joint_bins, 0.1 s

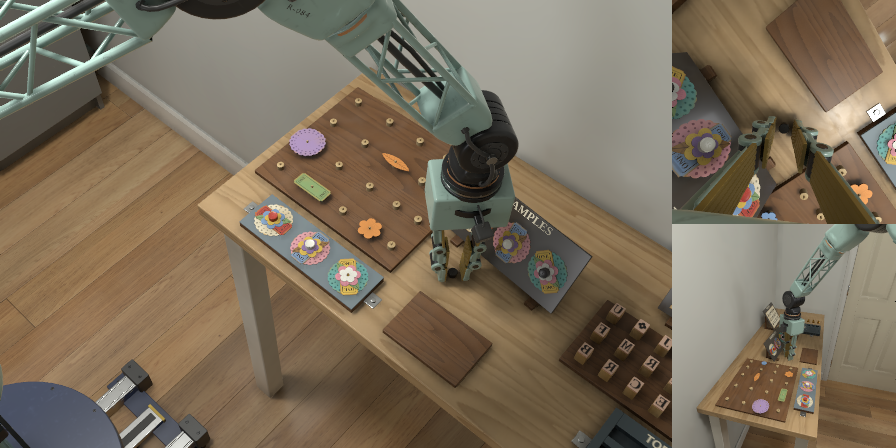R joints 37 61 83 0 37 98, 751 -548 26, 0 0 -100, -71 71 0, 27. Torso joints 207. Base. Camera 75 -903 1185, 43 40 -81, 67 -74 -1

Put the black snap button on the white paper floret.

128 128 128 128 128 128 15 128 128 128 128
